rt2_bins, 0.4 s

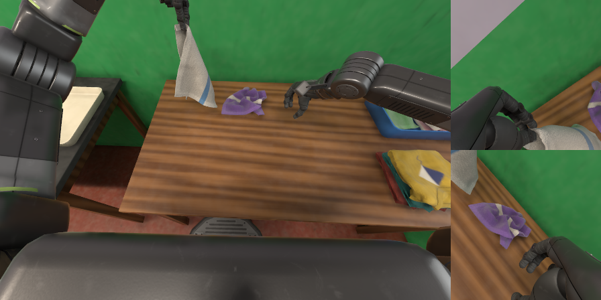R 483 -223 162, 0 0 -100, 96 26 0, 37, tips 15 21 124, 24 73 125, 7 73 125, -10 40 66, -22 39 60. L 600 129 369, 1 0 -100, -100 2 -1, 0, tips 15 -39 126, 24 -52 126, 7 -51 126, -10 -43 56, -22 -42 51. Base. Camera 81 0 568, 50 1 -86, 2 -100 0

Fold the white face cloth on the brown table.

0 128 128 128 128 128 128 156 128 128 128 128 128 128 128 128 128 128 128 128 128 128 128 128 128 128 128 128 128 255 128 128 128 128 128 128 128 128 128 128 128 128 128 128 128 128 128 128
